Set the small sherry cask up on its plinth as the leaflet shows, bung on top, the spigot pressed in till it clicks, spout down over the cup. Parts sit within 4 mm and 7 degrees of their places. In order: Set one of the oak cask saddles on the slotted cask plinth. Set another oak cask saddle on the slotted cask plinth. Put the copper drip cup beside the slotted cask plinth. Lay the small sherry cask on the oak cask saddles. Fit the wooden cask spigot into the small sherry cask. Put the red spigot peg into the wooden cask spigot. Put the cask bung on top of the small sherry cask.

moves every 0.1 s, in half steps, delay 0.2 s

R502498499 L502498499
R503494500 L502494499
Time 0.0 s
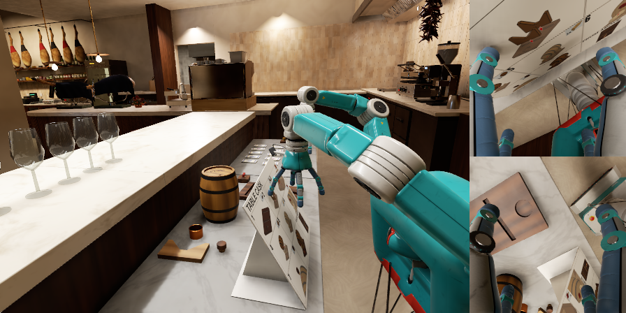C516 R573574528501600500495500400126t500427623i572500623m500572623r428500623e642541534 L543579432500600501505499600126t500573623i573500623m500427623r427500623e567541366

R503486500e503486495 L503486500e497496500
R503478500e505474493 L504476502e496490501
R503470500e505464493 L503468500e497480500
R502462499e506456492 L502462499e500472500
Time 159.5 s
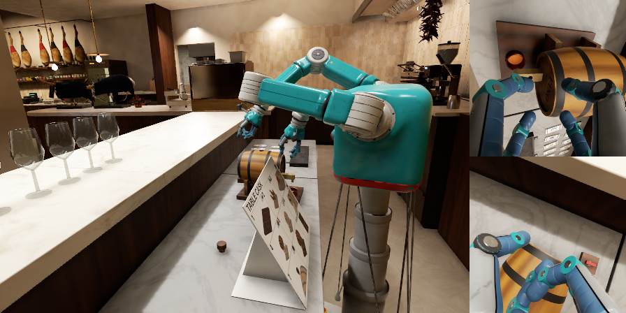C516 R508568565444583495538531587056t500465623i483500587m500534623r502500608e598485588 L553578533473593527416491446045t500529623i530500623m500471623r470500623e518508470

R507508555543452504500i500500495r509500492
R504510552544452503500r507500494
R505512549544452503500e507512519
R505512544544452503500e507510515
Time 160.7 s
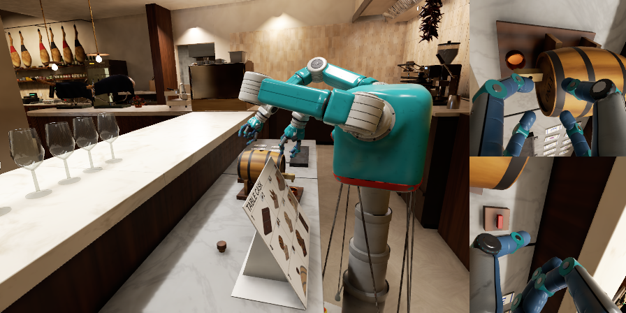C516 R510579594439579507438447558056t500465623i483500579m500534623r510500602e603496602 L553578533473593527416491446045t500529623i530500623m500471623r471500623e518508471

R504526526543452496500e502526515
R503526524544452495500e501526513
R504528521543454494500e494518502
R504530517542452492500e481506486
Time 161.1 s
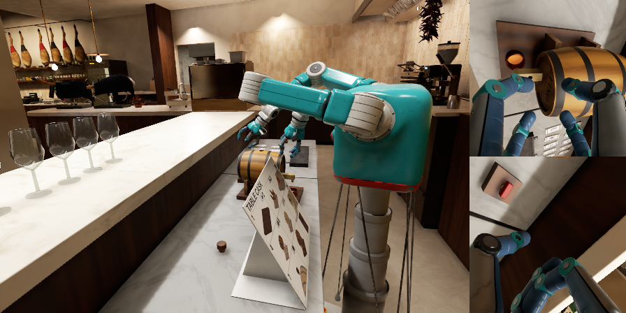C516 R510585600438578509423437513056t500465623i483500579m500534623r510500602e603502605 L553577533473592527416491446045t500529623i530500623m500471623r471500623e518508470

R501530513542452492500e479504482
R499532510543452494500e480510484
R503538508542452492500e479518485
R502538506541452490500
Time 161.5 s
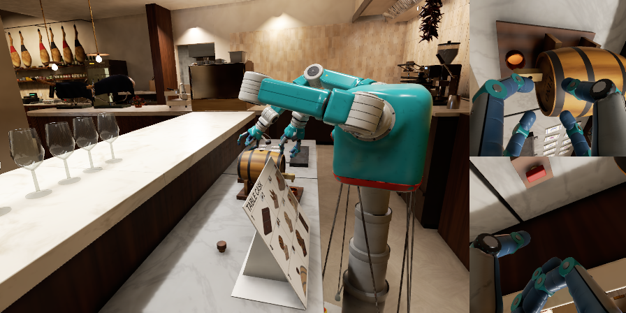C516 R510593603438578511424445466056t500465623i483500579m500534623r510500602e599504602 L553577533473592527416491446045t500529623i530500623m500471623r471500623e518508471

R498540501541452490500
R498542497541452490500
R498546494541452490500
R496546490538452490500
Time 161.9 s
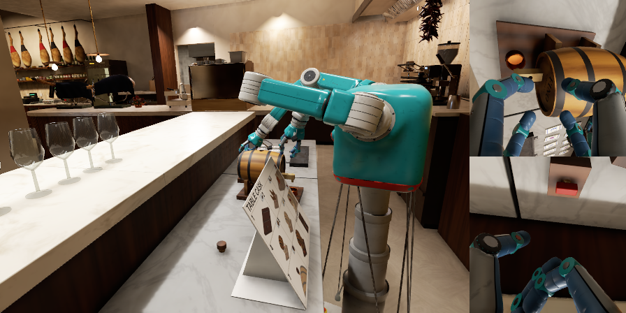C516 R510602604439578513442466426056t500465623i483500579m500534623r510500602e594508598 L553577533473592527416491446045t500529623i530500623m500471623r471500623e518508470

R494546487538454490500
R495540489534460490500
R497534488526468493500
R500518493514482496500
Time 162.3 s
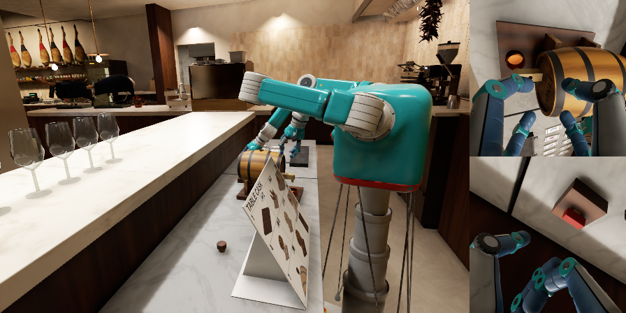C516 R509613602440579514470493405056t500465623i483500579m500534623r510500602e589515594 L553578533473593527416491446045t500529623i530500623m500471623r471500623e518508470

R501504497
hold
hold
R503512493500500500500
